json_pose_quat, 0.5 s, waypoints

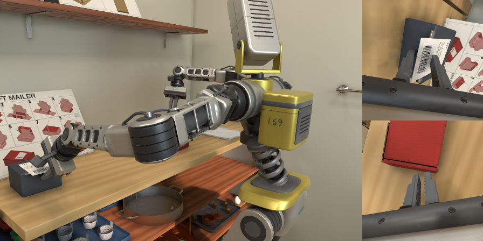R 554 -164 1023, -19 48 -86, 89 46 6, 9. L 451 532 936, 76 11 -64, 64 -2 77, 30. Base. Camera -361 889 1274, 62 -76 -21, -77 -63 3
{"right": {"position": [0.554, -0.164, 1.023], "rotation": [0.211, -0.495, -0.827, -0.162], "gripper": 0.009}, "left": {"position": [0.451, 0.532, 0.936], "rotation": [0.260, 0.630, 0.648, 0.339], "gripper": 0.030}, "base": [0.000, 0.000, 0.000]}

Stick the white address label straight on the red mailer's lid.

{"right": {"position": [0.553, -0.163, 1.023]}, "left": {"position": [0.453, 0.532, 0.953], "rotation": [0.263, 0.634, 0.644, 0.336], "gripper": 0.000}}
